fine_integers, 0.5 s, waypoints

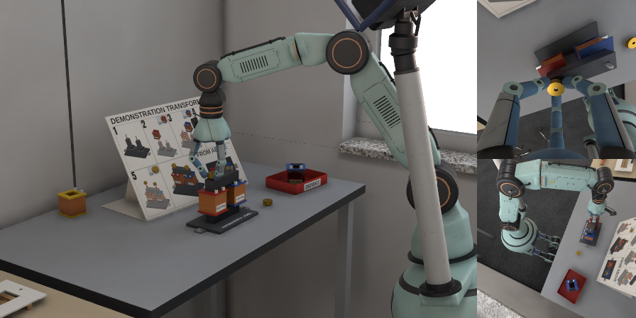R 502 126 144, 0 0 -100, -86 -51 1, 23, tips 0 -20 146, 16 10 146, -17 10 146. Base. Camera -474 1721 717, 47 -84 -28, -87 -49 -1
50169,12575,14425,27216,-15587,-28,2301,0,-1997,14598,1616,1024,14605,-1686,962,14648,0,0,0

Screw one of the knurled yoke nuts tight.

50260,12690,14445,31275,-2240,16,3401,0,-2537,14604,2123,1280,14596,-2232,1303,14651,-12,-2,0
